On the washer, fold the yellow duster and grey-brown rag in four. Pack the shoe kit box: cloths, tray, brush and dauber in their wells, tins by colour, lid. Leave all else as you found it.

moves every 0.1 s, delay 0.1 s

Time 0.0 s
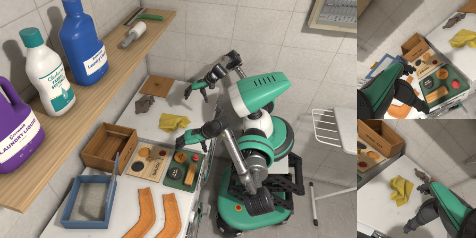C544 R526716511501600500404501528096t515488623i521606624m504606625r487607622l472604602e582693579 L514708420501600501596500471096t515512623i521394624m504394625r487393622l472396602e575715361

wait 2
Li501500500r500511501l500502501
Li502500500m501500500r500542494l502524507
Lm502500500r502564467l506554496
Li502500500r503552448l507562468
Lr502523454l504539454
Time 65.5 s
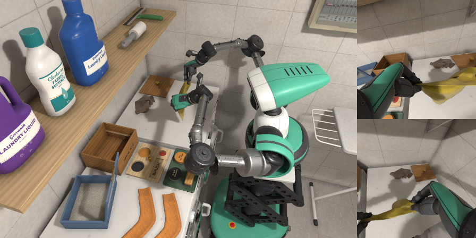C544 R513694523487594469442518580000t515538626i524550626m507549627r490543556l478542551e604664565 L500707490494590543600508497000t514460625i523451625m505451626r490457556l478458551e518678384

R506514503509468504500 L508491495488512498500
R506514503509469504500e518519510 L508491496488512498500
R505512502507473504500 L506492496490510498500
R504509502505479503500 L505494496492508498500
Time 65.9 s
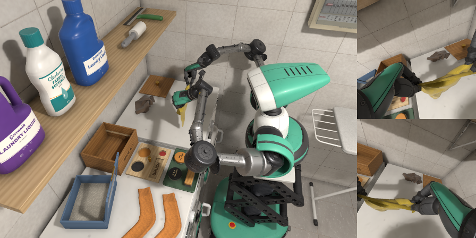C544 R516700524493597477413506548000t516538626i524550626m507549627r490543556l478542551e611672570 L504704487503596528598503479000t514460625i523451625m505451626r490457556l478458551e519675384

R503505502503487502500 L502496496495505499500
R502503502502494501500
hold
hold
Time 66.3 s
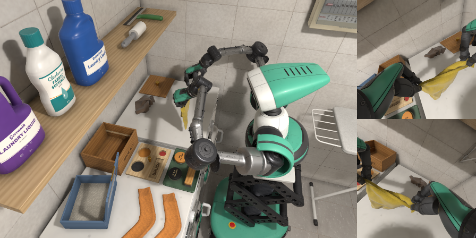C544 R517703525494598480404500529000t516539626i525550626m507549627r490543556l478542551e614676571 L506702486506598520596500471000t514460625i523451625m505451626r490457556l478458551e519674385

R500500502
hold
hold
hold
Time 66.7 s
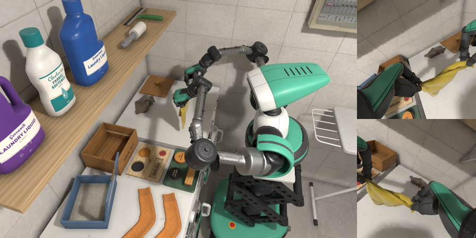C544 R517703524494598480404500528000t516539626i525550626m507549627r490543556l478542551e614676571 L506702486506598520596500471000t514460625i523451625m505451626r490457556l478458551e519674385

hold
hold
hold
hold
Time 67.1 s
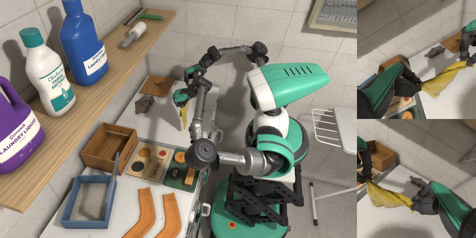C544 R517703524494598480404500528000t516539626i525550626m507549627r490543556l478542551e614676571 L506702486506598520596500471000t514460625i523451625m505451626r490457556l478458551e519674385

hold
hold
hold
hold
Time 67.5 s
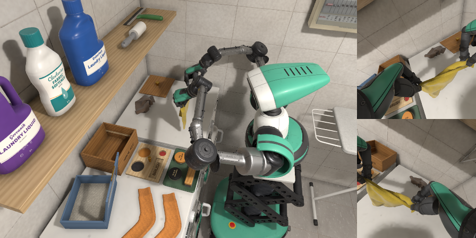C544 R517703524494598480404500528000t516539626i525550626m507549627r490543556l478542551e614676571 L506702486506598520596500471000t514460625i523451625m505451626r490457556l478458551e519674385

hold
hold
Rt500516495i498494498m499495496r500500501l500500501
Rt499501498i500507501m500507499r500500503
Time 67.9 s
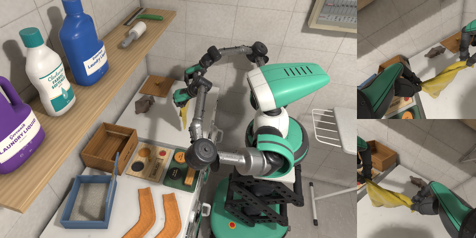C544 R517703524494598480404500528000t516539626i525550626m507549627r490543556l478542551e614676571 L506702486506598520596500471000t514460625i523451625m505451626r490457556l478458551e519674385

Rt499486498i500517500m500522500r500498508l501498505
Rt498481498i499520500m499519499r500498505l501498507
Rt499482499i500518499m499517499r500499503
Ri499510499r500500502l500499504 L501500500
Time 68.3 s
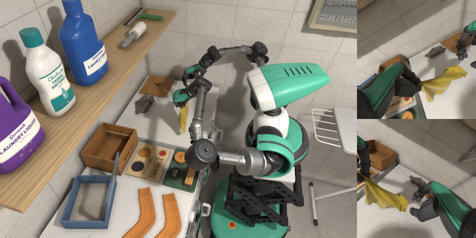C544 R517703525494598481404500529027t515526624i524567626m506568626r490541562l479540557e615676571 L505702486506598520596500471000t514460625i523451625m505451626r490457556l478458551e519674385

Rt500497500m500503500l500500502
Rr500500502
Rr500500502
hold
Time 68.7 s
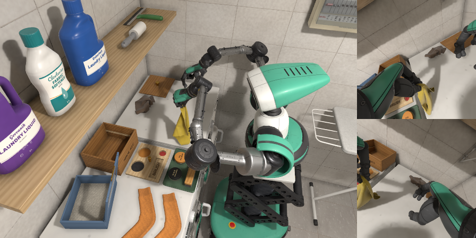C544 R517703525494598481404500529038t515520624i524573626m506573625r490541564l479539560e614676571 L505702486506598520596500472000t514460625i523451625m505451626r490457556l478458551e519674385

R500499499r500499501
R500499498
R500500497
R499500497
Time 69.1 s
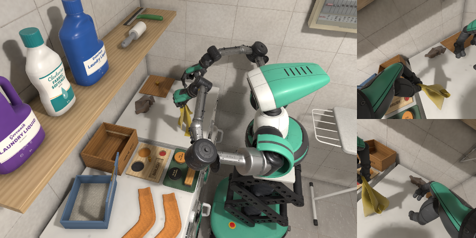C544 R517703525494598481404500529038t515520624i523573626m506573626r490540566l479539560e614676571 L505702486506598520596500472000t514460625i523451625m505451626r490457556l478458551e519674385

R499500497
R499499497
R500499498499500500500
R501498502498500500500
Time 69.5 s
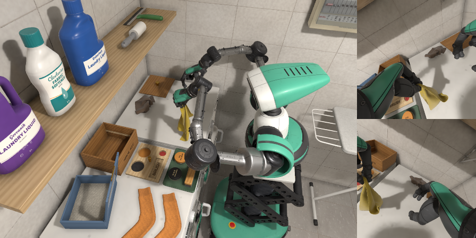C544 R516703523494598481404500529038t515520624i523573626m506573626r490540566l479539560e614676571 L505702486506598520596500472000t514460625i523451625m505451626r490457556l478458551e519674385

R503496510495500502500 L499497500498500500500
R506494519491500503500 L499494502496500501500
R508494527487500504500 L497487505491500503500
R508495531484500505500 L495481507485500504500e507477528
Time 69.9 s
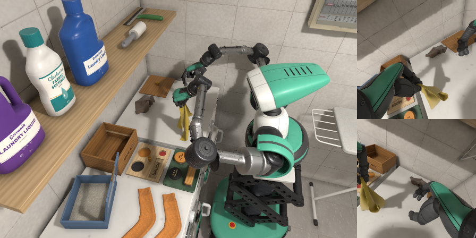C544 R518701528492596472404500529038t515520624i523573626m506573626r490540566l479539560e617679572 L505701486505599516596500471000t514460625i523451625m505451626r490457556l478458551e520673386

R504502530480500506500 L492474509480500506500e512470538
R499511526477499506500 L491471510478500507500
R494520522474499507500 L491470511477500507500
R491525518473500508500 L491471511477500507500
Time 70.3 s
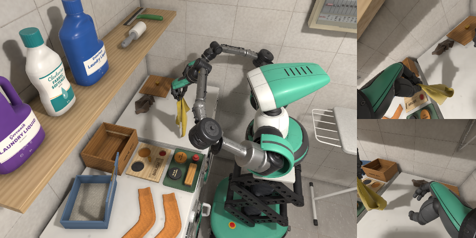C544 R518703538485583446404501528038t515520624i523573626m506573626r490540566l479539560e627689574 L501691489497599489596500472000t514460625i523451625m505451626r490457556l478458551e524663400

R490527516473500508500 L491473510477500507500e527477546
R491526515474500508500 L491474509478500507500e531478542
R492521512479501507500 L493478507483500505500e527485535
R495515509485501504500 L495484505488500504500
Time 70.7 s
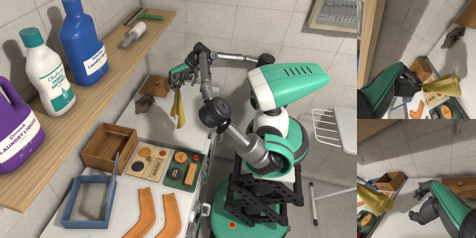C544 R514712543478556421404501528038t515520624i523573626m506573626r490540566l479539560e633696574 L497680492489591459596499472000t514460625i523451625m505451626r490457556l478458551e534654419

R497508504492500502500 L497492502
L499496500498500502500
hold
hold
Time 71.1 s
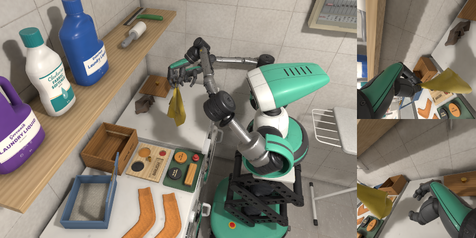C544 R513715545476547415404501528038t515520624i523573626m506573626r490540566l479539560e633697574 L496677492486587452596500472000t514460625i523451625m505451626r490457556l478458551e539652426

hold
hold
hold
hold
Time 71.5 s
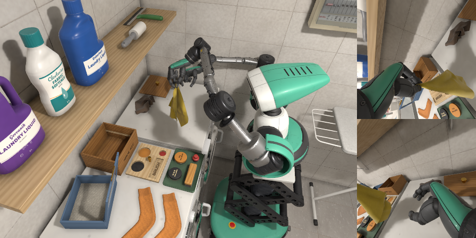C544 R513714545476547415404501528038t515520624i523573626m506573626r490540566l479539560e633697574 L496677492486587452596500472000t514460625i523451625m505451626r490457556l478458551e539652425

L500500499
hold
hold
hold
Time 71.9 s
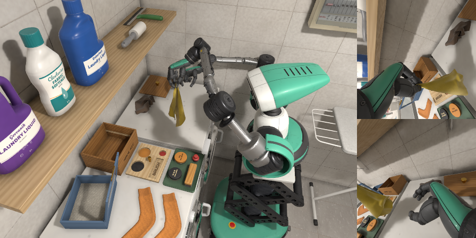C544 R513714545476548415404501528038t515520624i523573626m506573626r490540566l479539560e633697574 L496677492486587453596500472000t514460625i523451625m505451626r490457556l478458551e539652425

hold
hold
hold
hold
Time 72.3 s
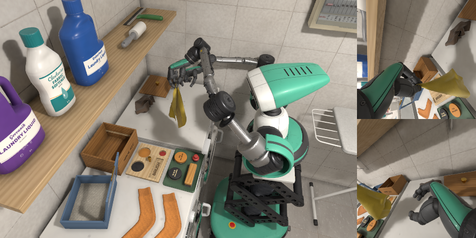C544 R513714545476548415404501528038t515520624i523573626m506573626r490540566l479539560e633697574 L496677492486587452596500472000t514460625i523451625m505451626r490457556l478458551e539652425

hold
hold
hold
hold
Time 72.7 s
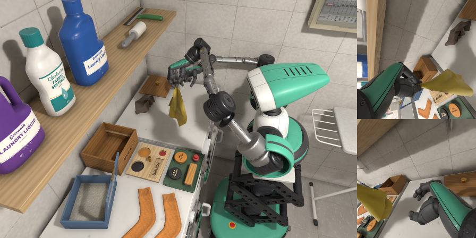C544 R513714545476548415404501528038t515520624i523573626m506573626r490540566l479539560e633697574 L496677492486587452596500472000t514460625i523451625m505451626r490457556l478458551e539652425

hold
hold
hold
hold
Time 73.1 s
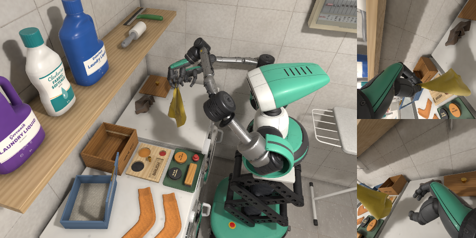C544 R513714545476548415404501528038t515520624i523573626m506573626r490540566l479539560e633697574 L496677492486587452596500472000t514460625i523451625m505451626r490457556l478458551e539652425

hold
hold
hold
hold
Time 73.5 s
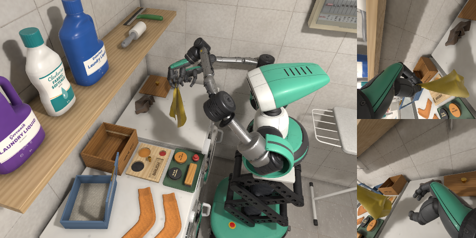C544 R513714545476548415404501528038t515520624i523573626m506573626r490540566l479539560e633697574 L496677492486587452596500472000t514460625i523451625m505451626r490457556l478458551e539652425

hold
hold
hold
hold
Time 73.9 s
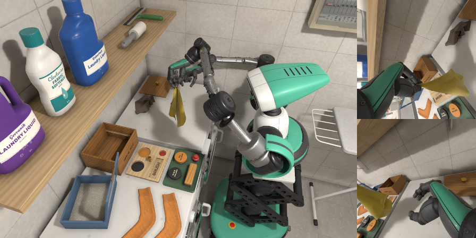C544 R513714545476548415404501528038t515520624i523573626m506573626r490540566l479539560e633697574 L496677492486587452596500472000t514460625i523451625m505451626r490457556l478458551e539652425

hold
hold
hold
hold
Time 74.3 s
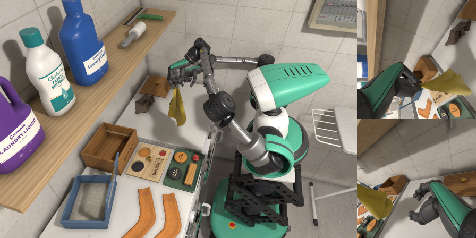C544 R513714545476548415404501528038t515520624i523573626m506573626r490540566l479539560e633697574 L496677492486587452596500472000t514460625i523451625m505451626r490457556l478458551e539652425

hold
hold
hold
hold
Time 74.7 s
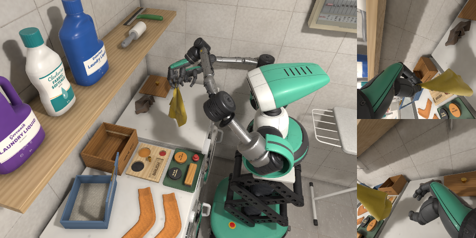C544 R513714545476548415404501528038t515520624i523573626m506573626r490540566l479539560e633697574 L496677492486587452596500472000t514460625i523451625m505451626r490457556l478458551e539652425

hold
hold
hold
hold
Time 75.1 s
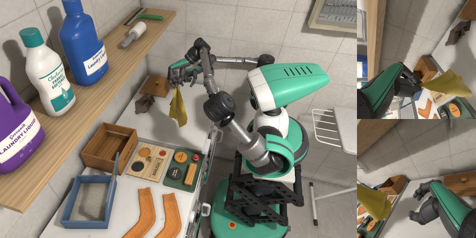C544 R513714545476548415404501528038t515520624i523573626m506573626r490540566l479539560e633697574 L496677492486587452596500472000t514460625i523451625m505451626r490457556l478458551e539652425

hold
hold
hold
hold
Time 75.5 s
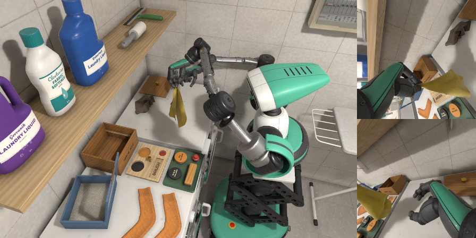C544 R513714545476548415404501528038t515520624i523573626m506573626r490540566l479539560e633697574 L496677492486587452596500472000t514460625i523451625m505451626r490457556l478458551e539652425

hold
hold
hold
hold
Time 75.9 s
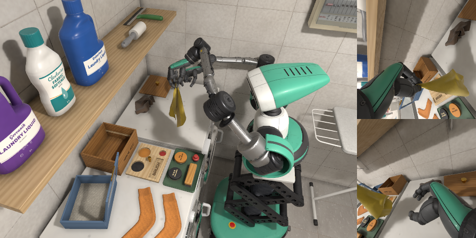C544 R513714545476548415404501528038t515520624i523573626m506573626r490540566l479539560e633697574 L496677492486587452596500472000t514460625i523451625m505451626r490457556l478458551e539652425

hold
hold
hold
hold
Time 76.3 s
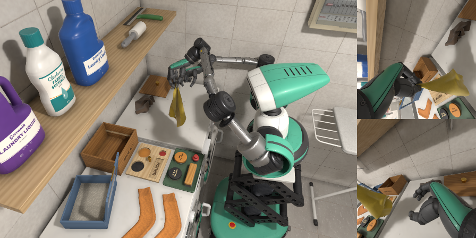C544 R513714545476548415404501528038t515520624i523573626m506573626r490540566l479539560e633697574 L496677492486587452596500472000t514460625i523451625m505451626r490457556l478458551e539652425

hold
hold
hold
hold
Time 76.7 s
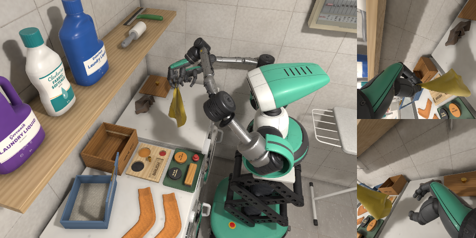C544 R513714545476548415404501528038t515520624i523573626m506573626r490540566l479539560e633697574 L496677492486587452596500472000t514460625i523451625m505451626r490457556l478458551e539652425

hold
hold
hold
hold
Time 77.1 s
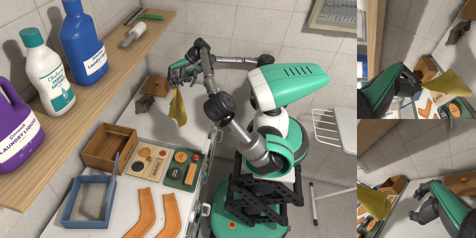C544 R513714545476548415404501528038t515520624i523573626m506573626r490540566l479539560e633697574 L496677492486587452596500472000t514460625i523451625m505451626r490457556l478458551e539652425

hold
hold
hold
hold
hold
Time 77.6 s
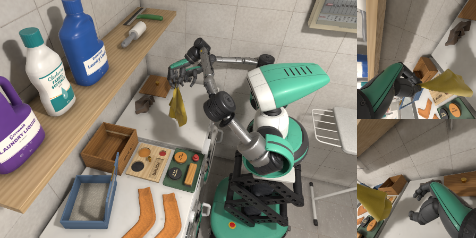C544 R513714545476548415404501528038t515520624i523573626m506573626r490540566l479539560e633697574 L496677492486587452596500472000t514460625i523451625m505451626r490457556l478458551e539652425

hold
hold
hold
hold
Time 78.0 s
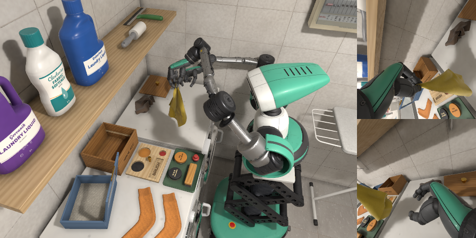C544 R513714545476548415404501528038t515520624i523573626m506573626r490540566l479539560e633697574 L496677492486587452596500472000t514460625i523451625m505451626r490457556l478458551e539652425

hold
hold
hold
hold
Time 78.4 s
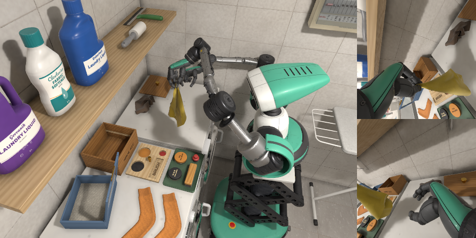C544 R513714545476548415404501528038t515520624i523573626m506573626r490540566l479539560e633697574 L496677492486587452596500472000t514460625i523451625m505451626r490457556l478458551e539652425

hold
hold
hold
hold
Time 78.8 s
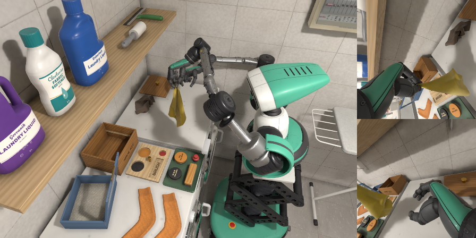C544 R513714545476548415404501528038t515520624i523573626m506573626r490540566l479539560e633697574 L496677492486587452596500472000t514460625i523451625m505451626r490457556l478458551e539652425

hold
hold
hold
hold
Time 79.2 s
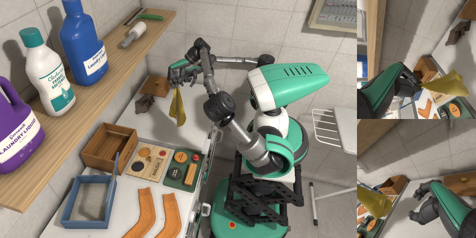C544 R513714545476548415404501528038t515520624i523573626m506573626r490540566l479539560e633697574 L496677492486587452596500472000t514460625i523451625m505451626r490457556l478458551e539652425

hold
hold
hold
hold
